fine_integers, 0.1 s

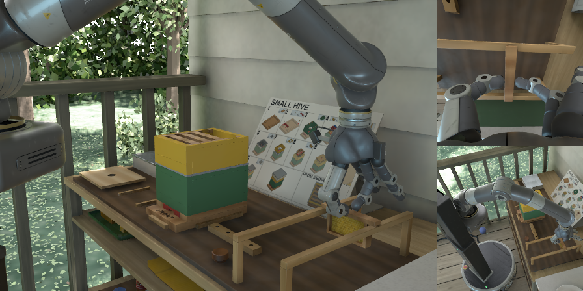R 342 -605 116, 3 -2 -100, 81 -58 3, 19, tips 0 -23 158, 30 124 157, 0 20 160, -30 124 157. Base. Camera -542 -611 445, 93 30 -23, 30 -95 0
34168,-60494,11563,27682,14190,257,1893,0,-2267,15840,3034,12449,15711,0,1957,15979,-3034,12436,15736,0,0,0

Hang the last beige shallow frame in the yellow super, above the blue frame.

34164,-60495,11570,27683,14191,253,941,0,-1767,15740,3034,12422,15749,0,1457,15979,-3034,12374,15795,17,-2,-4
